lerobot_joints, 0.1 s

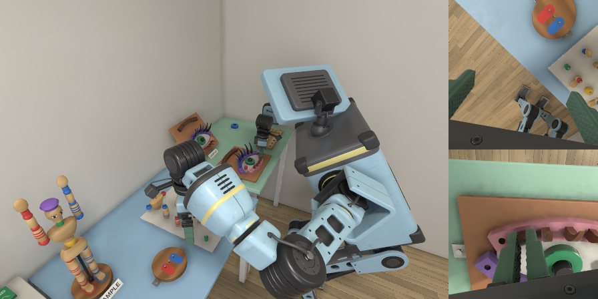R joints -35 113 68 137 92 -81 -115, 380 -275 786, 0 0 -100, -6 100 0, 8. L joints 150 64 -86 91 -79 114 -130, 501 427 997, 1 0 -100, 34 -94 0, 110. Torso joints 262. Base. Camera 299 818 1492, 22 -82 -53, -97 -26 -1
{"right_j1.pos": -35.2, "right_j2.pos": 113.2, "right_j3.pos": 68.0, "right_j4.pos": 136.8, "right_j5.pos": 91.6, "right_j6.pos": -81.4, "right_j7.pos": -114.9, "right_grip.pos": 7, "left_j1.pos": 149.7, "left_j2.pos": 64.2, "left_j3.pos": -86.0, "left_j4.pos": 91.1, "left_j5.pos": -78.8, "left_j6.pos": 114.5, "left_j7.pos": -130.5, "left_grip.pos": 100, "t1.pos": 262.4, "forward.pos": 0.0, "left.pos": 0.0, "turn_left.pos": 0.0}

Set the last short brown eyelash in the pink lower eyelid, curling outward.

{"right_j1.pos": -35.2, "right_j2.pos": 113.2, "right_j3.pos": 68.0, "right_j4.pos": 136.8, "right_j5.pos": 91.6, "right_j6.pos": -81.4, "right_j7.pos": -114.9, "right_grip.pos": 21, "left_j1.pos": 149.7, "left_j2.pos": 64.2, "left_j3.pos": -86.0, "left_j4.pos": 91.1, "left_j5.pos": -78.8, "left_j6.pos": 114.5, "left_j7.pos": -130.4, "left_grip.pos": 100, "t1.pos": 262.4, "forward.pos": 0.1, "left.pos": -0.1, "turn_left.pos": 0.0}
